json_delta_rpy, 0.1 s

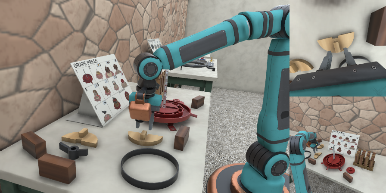R 599 237 73, 0 -5 -100, -100 2 0, 38. Base. Camera 465 961 418, 18 -94 -30, -98 -20 5

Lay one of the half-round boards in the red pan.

{"arm": {"position": {"x": 0.4, "y": 0.4, "z": -7.1}}}
